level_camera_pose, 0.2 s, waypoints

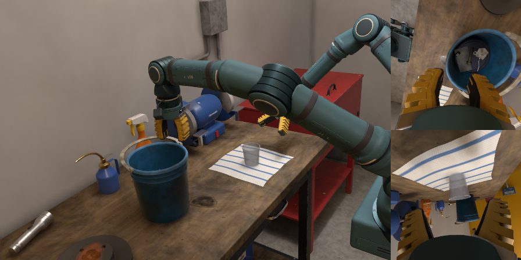R 223 646 1361, -68 59 -44, 54 0 -84, 81. L -117 474 1019, -1 100 0, -92 -1 40, 43. Camera 758, -4 41 91, 99 11 0
R556662590432559456554500416081 L471619505499600500408499540043

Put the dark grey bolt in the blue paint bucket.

L475613503500600500408500540073
